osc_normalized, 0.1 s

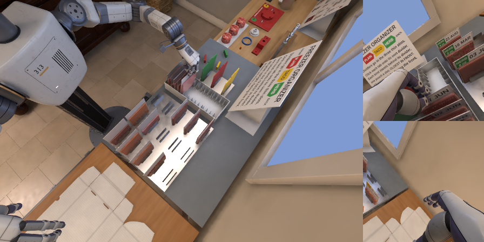R 450 -401 465, 0 0 -100, 100 0 0, 96, tips 15 -12 123, 21 106 124, 4 106 125, -13 107 122, -28 104 102. L 574 310 181, 7 -8 -99, -97 23 -9, 0, tips 15 -42 124, 24 -51 126, 6 -53 125, -10 -43 56, -22 -42 51. Base. Camera 730 -209 906, -12 33 -94, 93 37 1

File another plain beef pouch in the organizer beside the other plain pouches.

[0.000, 0.000, 0.000, 0.000, 0.000, 0.000, -1.00, 0.000, 0.000, 0.000, 0.000, 0.000, 0.000, 0.000, 0.000, 0.000, 0.000, 0.000, 0.000, 0.000, 0.000, 0.000, -0.005, -0.010, -0.041, 0.015, -0.006, 0.004, 0.99, 0.000, 0.000, 0.000, 0.000, 0.000, 0.000, 0.000, 0.000, 0.000, 0.000, 0.000, 0.000, 0.000, 0.000, 0.000, 0.000, 0.000, 0.000]
